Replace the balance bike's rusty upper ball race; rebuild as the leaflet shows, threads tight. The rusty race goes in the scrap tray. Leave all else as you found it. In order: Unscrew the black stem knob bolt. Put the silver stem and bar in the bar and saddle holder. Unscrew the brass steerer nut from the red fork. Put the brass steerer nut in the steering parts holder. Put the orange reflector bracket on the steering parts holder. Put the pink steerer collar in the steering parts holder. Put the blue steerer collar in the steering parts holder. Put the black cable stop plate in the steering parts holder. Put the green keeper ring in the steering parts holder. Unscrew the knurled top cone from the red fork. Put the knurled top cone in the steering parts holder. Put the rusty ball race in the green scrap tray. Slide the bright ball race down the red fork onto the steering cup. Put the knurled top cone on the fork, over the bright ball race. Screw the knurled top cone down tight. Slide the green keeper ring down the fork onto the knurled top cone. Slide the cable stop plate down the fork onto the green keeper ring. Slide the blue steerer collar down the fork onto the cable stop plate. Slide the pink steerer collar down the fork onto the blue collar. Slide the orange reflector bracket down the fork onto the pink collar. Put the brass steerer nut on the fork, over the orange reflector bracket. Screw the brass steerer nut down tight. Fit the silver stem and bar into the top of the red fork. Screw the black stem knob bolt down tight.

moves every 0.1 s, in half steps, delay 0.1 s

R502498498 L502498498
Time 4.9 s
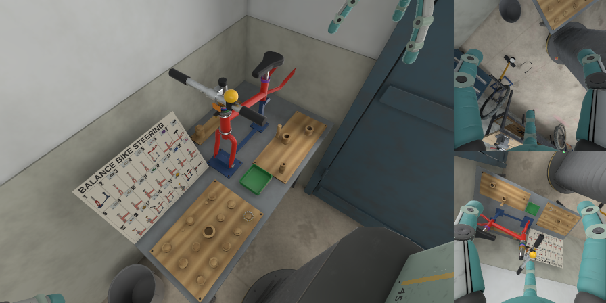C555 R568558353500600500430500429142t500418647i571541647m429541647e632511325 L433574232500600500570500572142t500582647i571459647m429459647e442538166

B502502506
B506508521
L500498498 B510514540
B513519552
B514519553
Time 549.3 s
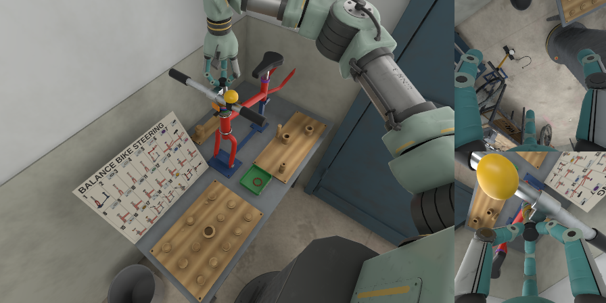C555 R491610386500600499421500561020t500482646i516509646m484509645e556560358 L422574206500600500556500583142t500582647i571459647m429459647e443539142

Rt500523487i472483480m527482480
Rt500526484i469481476m530480476
Rt500525485i470482477m529481477
Rt500520489i475485483m523484483
hold
Rt500511495i487492493m512491493
Rt500501500i499500500m501500500
Rt500499500i501501500m499501500
Rt500498500i502501500m498501500
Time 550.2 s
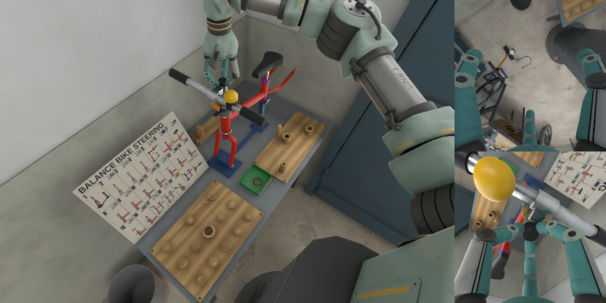C555 R491610386500600499423501564021t500481646i517509646m484509646e556559358 L422574206500600500556500583142t500582647i571459647m429459647e443539142

Rt500498499
R502498498i501500499m499500499
hold
hold
R502500498502498500500
R502500498502496500500t500498501i501501501m498501501
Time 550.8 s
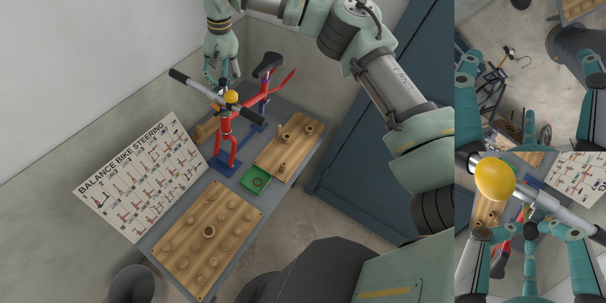C555 R492610386500600499423501564027t500479646i519511646m482510645e556559358 L422574206500600500556500583142t500582647i571459647m429459647e443539142

R504500497500486500500
R504498497500470500500t500498501
R504496497500442502500m499501501
R502496498500410502500t500499500i501500500
R502498498500384500500
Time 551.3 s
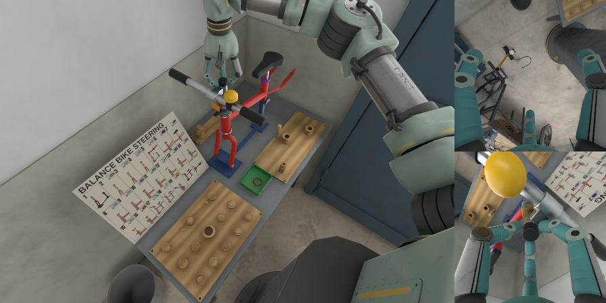C555 R491610386500600500411500545030t500477646i520512647m480511646e556559358 L423574206500600500556500583142t500582647i571459647m429459647e443539142

R502498498500370500500
R504498497500366500500
R504496497500366500500
R502496498500366500500
R502496498502366500500
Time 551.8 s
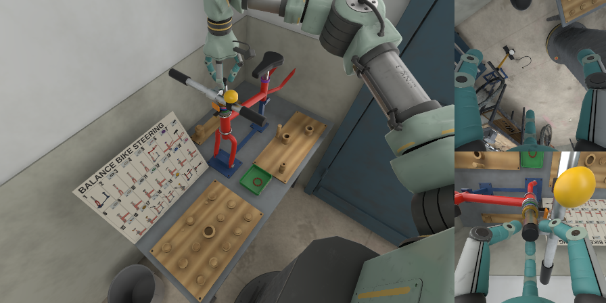C555 R492610386500600500412500452031t500476646i521512647m480512647e557557357 L422574206500600500556500583142t500582647i571459647m429459647e443539142

R502498498500384500500
R504498497500418500500
R504498497500456500500
hold
hold
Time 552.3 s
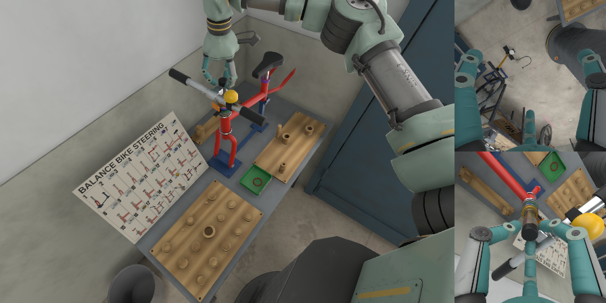C555 R491610386500600500461500408031t500476646i521512647m480512647e556555357 L422574206500600500556500583142t500582647i571459647m429459647e443539142

hold
Rt500508500i495498500m504497500
Rt500510500
Rt500505500i495498500m505497500
Rt500499500i495497500m501500500
Rt500507497i494496497m507496497
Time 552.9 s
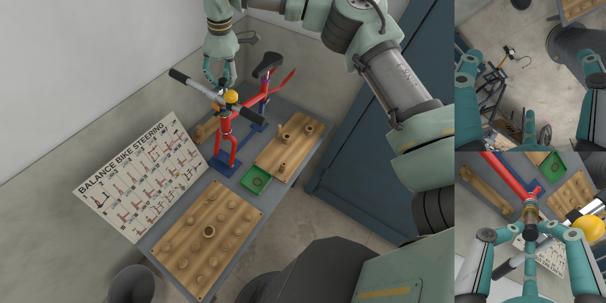C555 R492610386500600500461500408024t500481647i517510647m482510647e556555357 L423574206500600500556500583142t500582647i571459647m429459647e443539142

R502498498t500519491i481488488m521488488
Rt500528484i470483477m531482477
Rt500523488i475486483m526485482
hold
Rm525485483
Ri476485483
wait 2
R501496496500512500500t500522488i475485482m526484482
R501496496500526500500
R501496496500536500500
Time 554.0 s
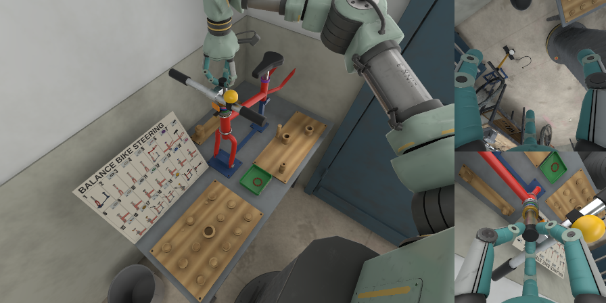C555 R492610386500600500460500408020t500483646i515509646m484510646e556555357 L423574206500600500556500583142t500582647i571459647m429459647e443539142

R502496498500540502500
R502496498500540502500t500526485i471483478m529482478
R502496498500540500500t500523488i474485482m526483482
R502496498500540500500
R502496498500540500500
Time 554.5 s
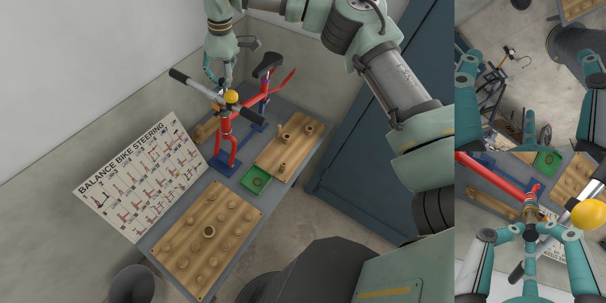C555 R492610386500600500436500423020t500483646i515509646m484510646e557556357 L423574206500600500556500583142t500582647i571459647m429459647e443539142

R502496498500540500500
R502496498500540500500t500526485i471483478m529481478
R502496498500540500500t500525486i472483479m528482479
R502496498500540502500t500524486i472484480m528482480
R502496498500538502500t500527484i469482476m531480476
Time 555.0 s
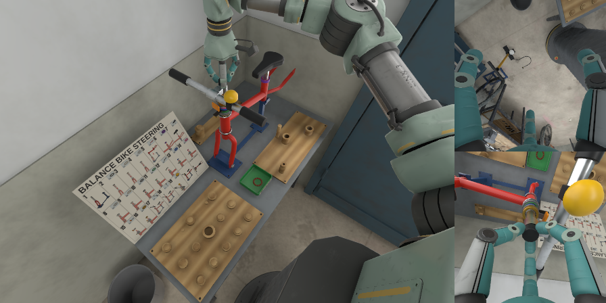C555 R492610386500600500416500446020t500483646i515509646m484509646e556556357 L423574206500600500556500583142t500582647i571459647m429459647e443539142

R502496498500538500500t500530481i466480472m533479472
R502496498500540500500t500531480i465480470m535478470
R502496498500540500500t500529482i467481473m532479474
R502496498500540502500t500524487i472484480m527482481
R502496498500540500500t500527484i469482476m530480477
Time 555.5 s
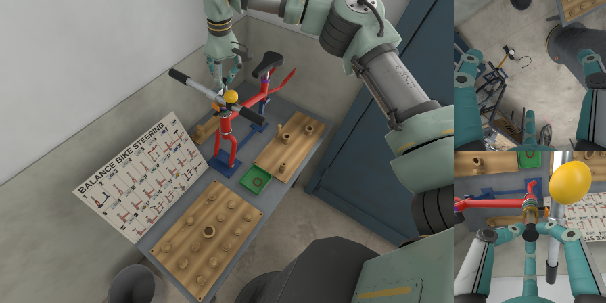C555 R492610386500600500404500473019t500483646i515509646m484509646e556557357 L423574206500600500556500583142t500582647i571459647m429459647e443539142

R502496498500540500500t500524486i472484479m527482480
R502496498500540500500t500523487i473484481m526483481
R502496498500540500500i474484482m526483482
R502496498500540500500t500526485i471483478m529481478
R502496498500540500500t500525486i472483479m528482480
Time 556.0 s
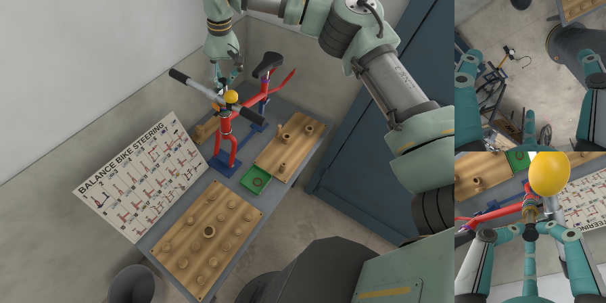C555 R492610386500600500400500503020t500483646i516509646m484509646e556558358 L423574206500600500556500583142t500582647i571459647m429459647e443539142

R502496500500538502500t500523487i474485481m525483482
R502496500500538502500t500524486i472484479m527482480
R502496500500540500500t500527484i469482476m530480477
R502496500502540500500t500530482i466480472m533479473
R502496500502540500500t500531480i465479470m534478471
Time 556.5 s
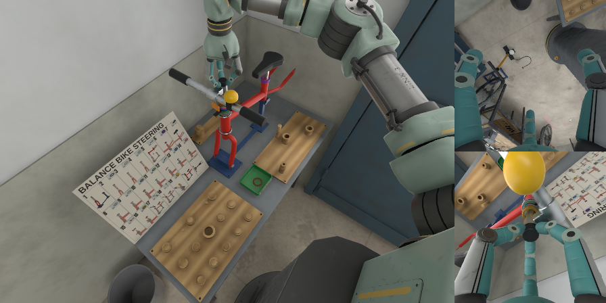C555 R492610386500600500405500532020t500483646i516509646m484509646e556559358 L423574206500600500556500583142t500582647i571459647m429459647e443539142

R502496500500540502500
R502494500500540500500
R502494500500540500500
R502494500500538500500
R504494499500526502500
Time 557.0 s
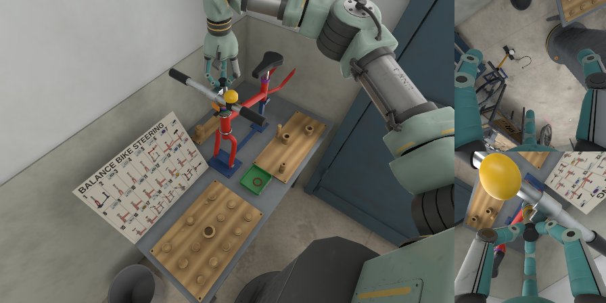C555 R491610386501600500419501559019t500483646i515509646m484509646e556559358 L423574206500600500556500583142t500582647i571459647m429459647e443539142

hold
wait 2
Rt500524486i472484479m527482480
Rt500509496i489494495m510493495
Rt500499500i501500500m499500500
Rt500498500i502501500m498501500
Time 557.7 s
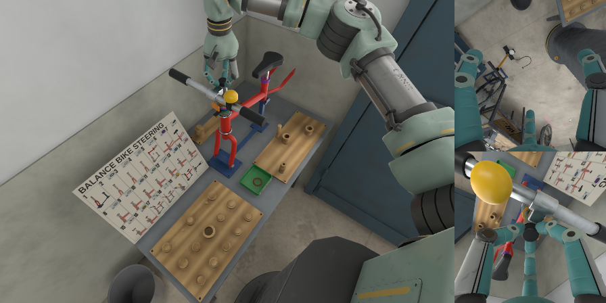C555 R491610386500600500426500568021t500482647i516509647m483509646e556560358 L422574206500600500556500583142t500582647i571459647m429459647e443539142

Rt500497500i502501500m497501500
R502498498t500497499i502502499m497502499
hold
Ri502501500m499501500
Rt500498500
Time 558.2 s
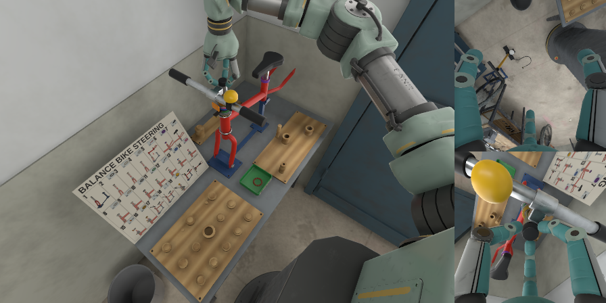C555 R491610386500600500426500568028t500478646i519511646m480511646e556560358 L423574206500600500556500583142t500582647i571459647m429459647e443539142

R504498497500496500500
R504498497500492500500
R504498497500478500500i500501500
R502496498500462500500m500501500
R502496498502434500500
R502496498502410500500
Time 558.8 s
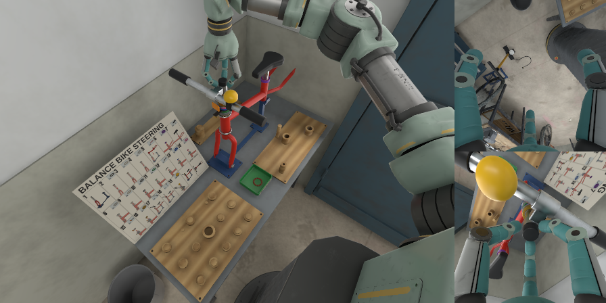C555 R492610386500600500419500559031t500476646i520512647m480512646e556559358 L423574206500600500556500583142t500582647i571459647m429459647e443539142

R504498497500396500500
R504498497500390500500
R502498498500390500500
R502498498500388500500
R502498498500390500500
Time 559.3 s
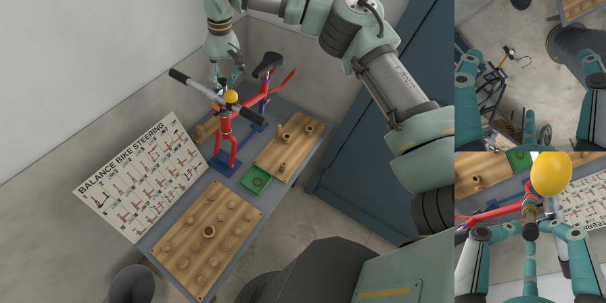C555 R492610386500600500401500489031t500476646i520512647m480512646e557557358 L423574206500600500556500583142t500582647i571459647m429459647e443539142

R502496498500388500500
R504496497500390500500
R504496497500394500500
R504498497500418500500
R502498498500444500500
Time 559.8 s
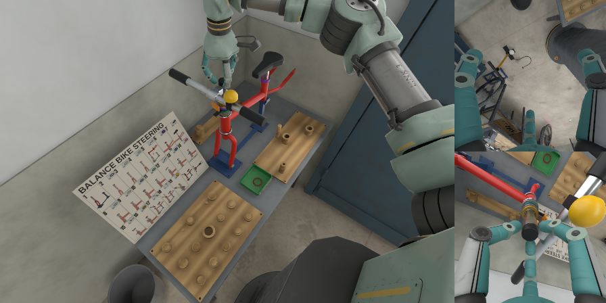C555 R492610386500600500440500420031t500476646i520512647m480512646e556555357 L422574206500600500556500583142t500582647i571459647m429459647e443539142

hold
hold
hold
Rt500503500i496498500m503498500
Rt500510500i496497500m508495500
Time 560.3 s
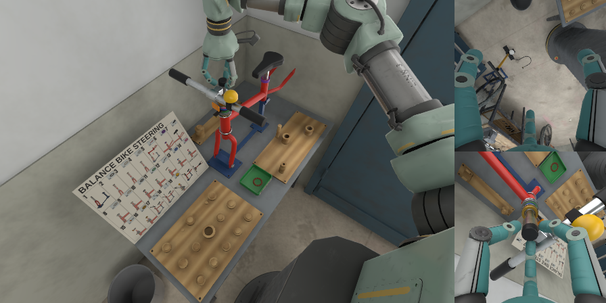C555 R491610386500600500462500408031t500476646i520512647m480512646e556555357 L422574206500600500556500583142t500582647i571459647m429459647e443539142

Ri496497500m504497500
Rt500502500i496497500m504497500
R504498497t500502499i498499499m502498499
Rt500512494i485491492m516490491
Rt500524487i473484481m528483480
Rt500531481i466480472m535479471
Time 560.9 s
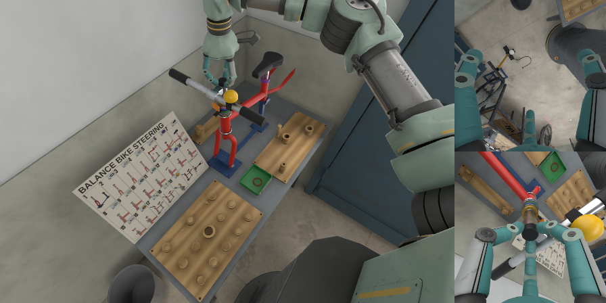C555 R491610386500600500461500408021t500481647i516509646m484510647e556555357 L422574206500600500556500583142t500582647i571459647m429459647e443539142

Rt500527483i469482476m532481475
Rt500521489i476486484m525484483
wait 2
R504496497500512502500t500522489i475485483m526483482
R504496497500526502500
R504496497500536500500
R504496497500540500500
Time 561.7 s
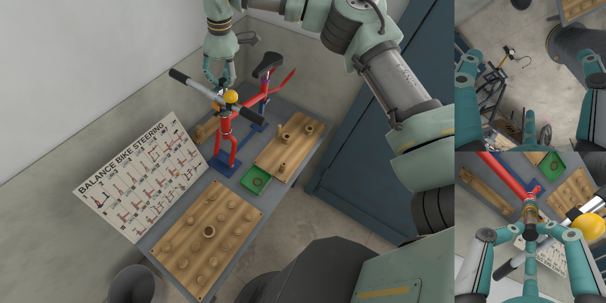C555 R491610386500600500456500410020t500482646i515509646m485510646e557555357 L422574206500600500556500583142t500582647i571459647m429459647e443539142

R502496498500540500500t500522487i475484482m526482481
R504496497500540500500
R504496497500540500500
R504496497500540500500t500522488
R504496497500540500500
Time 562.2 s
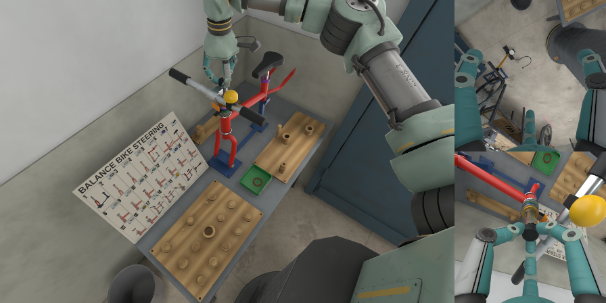C555 R491610386500600500431500427020t500482646i515509646m485510646e556556357 L422574206500600500556500583142t500582647i571459647m429459647e443539142

R504496497500540500500
R504496497500540500500
R504496497500540500500
R504496497500538500500
R504496497500538500500
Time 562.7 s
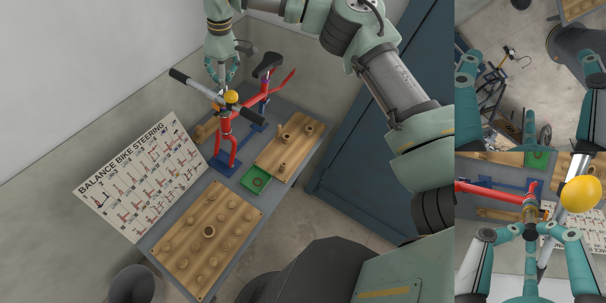C555 R491610386500600500413500451020t500483646i515509646m485510646e557557357 L422574206500600500556500583142t500582647i571459647m429459647e443539142

R504496497500540500500
R502496498500540500500
R502496498500540500500
R504496497500540500500
R504496497500540500500
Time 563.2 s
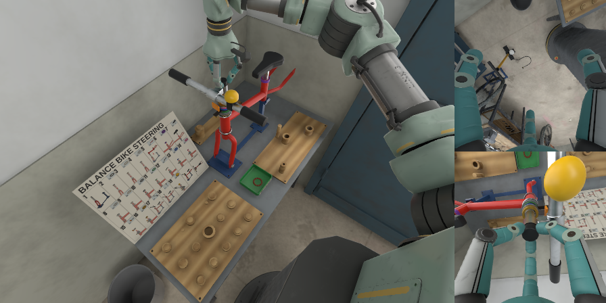C555 R491610386500600500402500479020t500482646i515509646m485510646e556557357 L422574206500600500556500583142t500582647i571459647m429459647e443539142

R504496497500540500500
R504496497500540500500m525481481
R504496497500540500500
R504496497500540500500
R504496497500540500500
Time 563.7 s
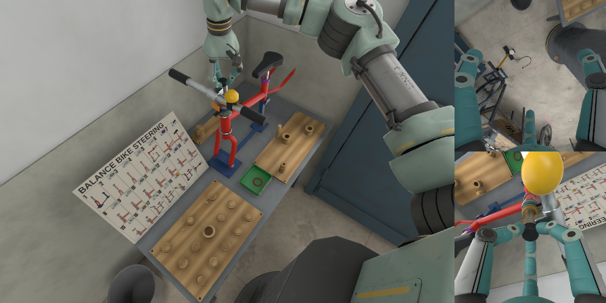C555 R491610386500600500400500509020t500482646i515509646m485510646e556558358 L422574206500600500556500583142t500582647i571459647m429459647e443539142

R504496497500538500500
R504496497500538502500
R504496497500540502500
R504496497500540500500
R504496497500540500500
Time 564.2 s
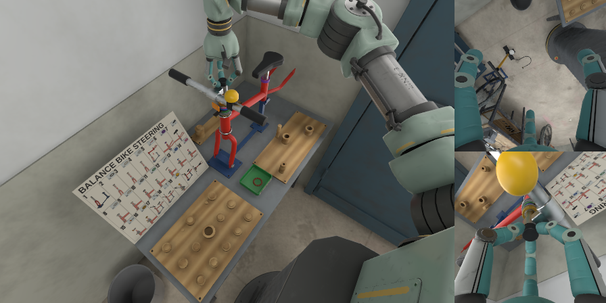C555 R491610386500600500406500534020t500482646i515509646m485510646e557559358 L422574206500600500556500583142t500582647i571459647m429459647e443539142

R502496498500540500500t500524487i473484481m527480480
R504496497500540500500t500523487i474484482m526480480
R504496497500538500500t500522488i475485483m525481481
R504496497500526500500
Rt500525485i471483479m528479477
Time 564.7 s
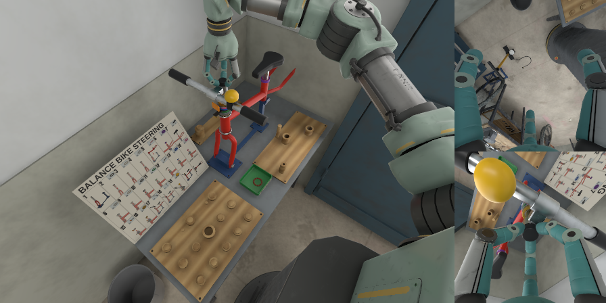C555 R491610386500600500422500563020t500482646i515509646m485510646e556560358 L422574206500600500556500583142t500582647i571459647m429459647e443539142

Rt500528483i468481475m531477473
Rt500523487i474484482m526480480
Rt500525485i472483479m528479477
Rt500520489i476486484m524483483
Rt500507497i491495496m509494496
Rt500499500i501500500m499500500
Rt500498500i502501500m498501500
Rt500497500i502501500m497501500
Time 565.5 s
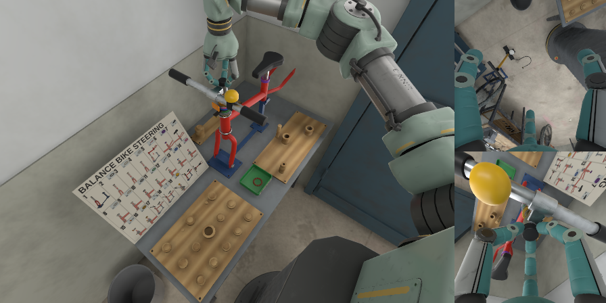C555 R491610386500600500426500567022t500481647i516510646m484510647e556560358 L422574206500600500556500583142t500582647i571459647m429459647e443539142

Rt500497499i502501499m497501499
Rt500497500
Ri502501500
hold
R502498498500498500500
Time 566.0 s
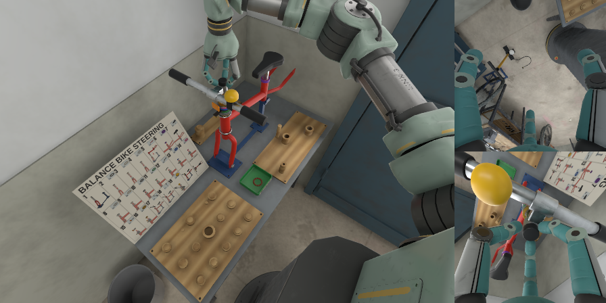C555 R492610386500600500426500567030t500477646i519512646m480512646e556560358 L423574206500600500556500583142t500582647i571459647m429459647e443539142

R502498498500492500500t500499500
R502498498500478500500m499500501
R502496498502460500500
R502496500502434500500i501500500
R502496498500410500500
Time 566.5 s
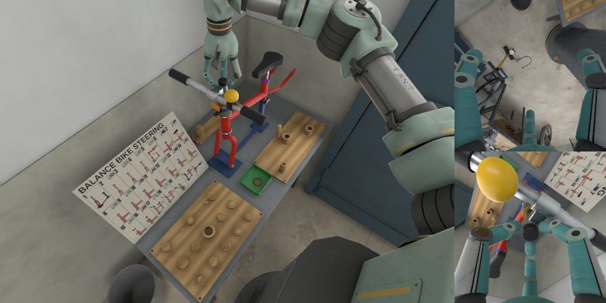C555 R491610386500600500417500555031t500476646i520512646m479512647e556560358 L423574206500600500556500583142t500582647i571459647m429459647e443539142

R504498497500396500500
R504498497500392500500
R504498497500390500500
R502498498500390500500
R502498498500390500500
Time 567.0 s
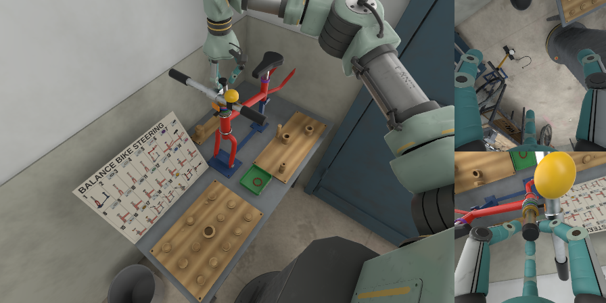C555 R492610386500600500402500481032t500476646i521512646m479512647e556558358 L423574206500600500556500583142t500582647i571459647m429459647e443539142

R502496498500390500500
R502496498500390500500
R504496497500394500500
R504498497500416500500
R504498499500444500500
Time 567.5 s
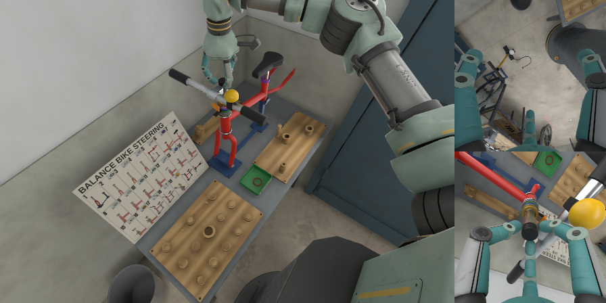C555 R491610386500600500446500416032t500476646i521512646m479512647e556556357 L422574206500600500556500583142t500582647i571459647m429459647e443539142

hold
R502496498500490502500
hold
Rt500504500i497498500m504498500
Rt500510500i491495500m505497500
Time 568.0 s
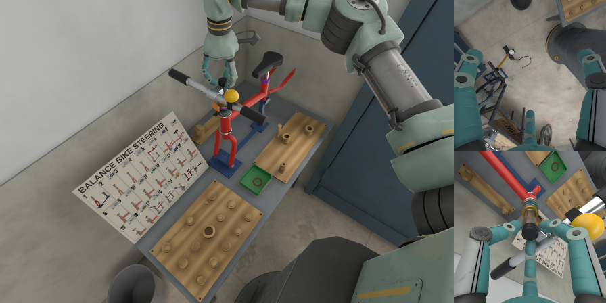C555 R491610386500600500462500408032t500476646i521512646m479512647e557555357 L422574206500600500556500583142t500582647i571459647m429459647e443539142

Rt500505500
Rt500499500i496497500m505497500
Rt500506497i494496496m508495496
R502500498t500518491i480488487m521488487
Rt500529484i469482476m532482476
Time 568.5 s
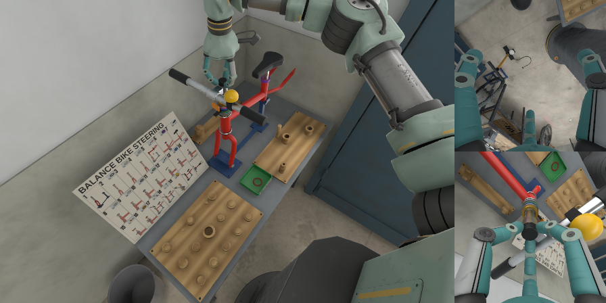C555 R491610386500600500461500408022t500480647i516509647m483509647e557555357 L423574206500600500556500583142t500582647i571459647m429459647e443539142

Rt500524487i473485481m527484481
Rt500521489i476486484m524485484
Ri476485483
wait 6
R502498498500514500500t500522488i475484482m525484482
R502498498500526500500
R504498497500536500500
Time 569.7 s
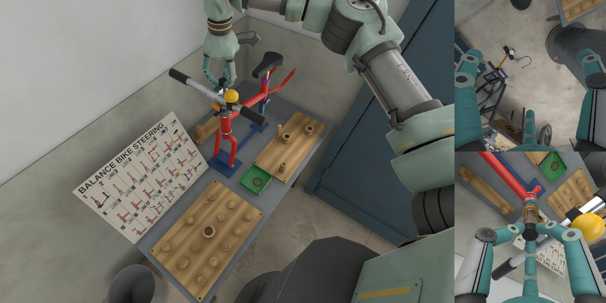C555 R491610386500600500460500408020t500482646i515509646m484510646e557555357 L423574206500600500556500583142t500582647i571459647m429459647e443539142

R504498497500540500500
R504498497500540500500
R504498497500540500500
R504498497500540500500
R504498497500540500500i474484482m525482482
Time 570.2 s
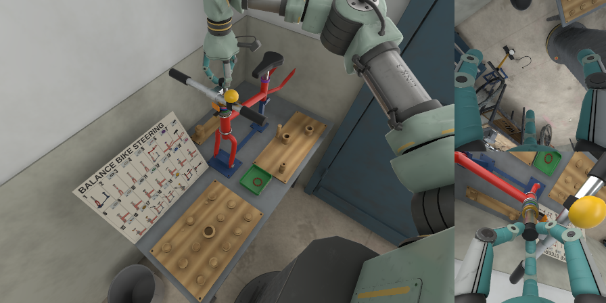C555 R491610386500600500434500425020t500482646i515509646m485510646e557556357 L422574206500600500556500583142t500582647i571459647m429459647e443539142

R504498497500540500500
R504498497500540500500
R504498497500540500500
R504498497500540500500t500525486i471483478m528481478
R504498497500540500500t500528483i468481474m531479474
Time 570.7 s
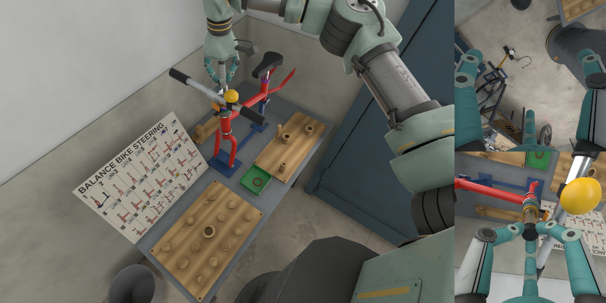C555 R491610386500600500414500448020t500482646i515509646m485510646e557557357 L422574206500600500556500583142t500582647i571459647m429459647e443539142

R504498497498540500500t500530481i465480471m533477471
R504498497498540500500
R504498497500540500500
R504498497500540500500
R504498497500540500500
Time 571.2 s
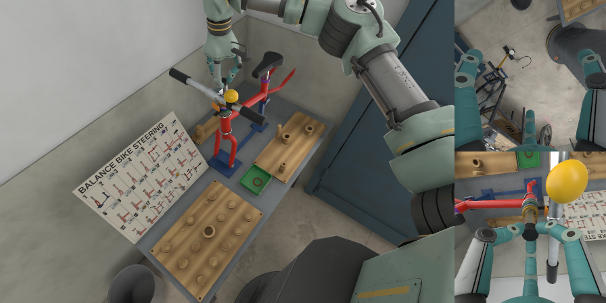C555 R491610386500600500403500475019t500483646i516508646m485510646e556557357 L422574206500600500556500583142t500582647i571459647m429459647e443539142

R504498497500532500500
R504498497500524500500
R503498496500516502500i463482470m530474471
R504498497500514502500
R504498497500514500500
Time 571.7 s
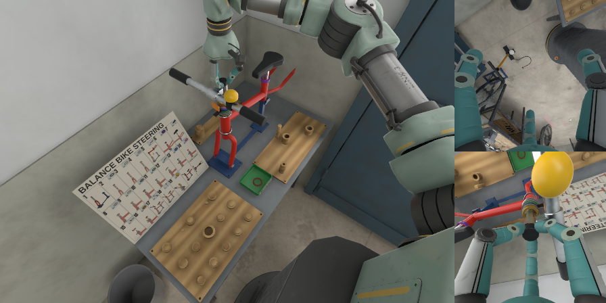C555 R491610386500600500400500495019t500483646i517506646m487512646e556558358 L422574206500600500556500583142t500582647i571459647m429459647e443539142

R504498497500516500500i462485470m530473471
R504498497500524500500m529472471
R504498497500530500500
R504498497500528500500i461486470m528471471
R502498498500522500500
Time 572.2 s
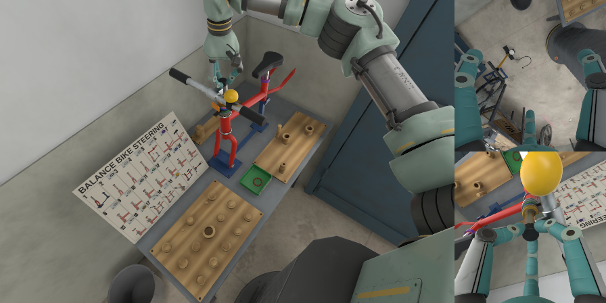C555 R491610386500600500400500508019t500483646i517505646m487512646e556558358 L422574206500600500556500583142t500582647i571459647m429459647e443539142

R504498497500500500500i461487470m528469471
hold
hold
Rt501529481i461488470m527468471
hold
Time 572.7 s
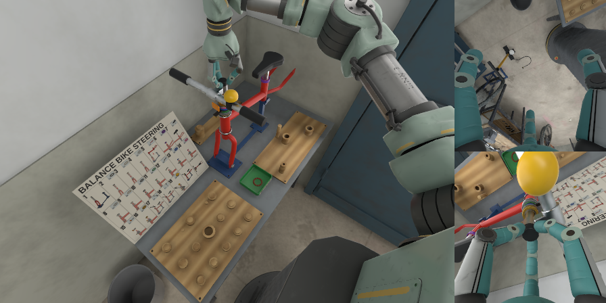C555 R491610386500600500401500512019t500483646i517506645m486512646e556558358 L422574206500600500556500583142t500582647i571459647m429459647e443539142

Rt501528482i462487471m528470471
Rt500514493i480492490m516485489
Rt500499500i500500501m501500500
Rt500498500i501501500m499501500
Rt500497500i502502500m498501500
Rt500497500i502502499m497500500
Rt500492500i507506500m492502500
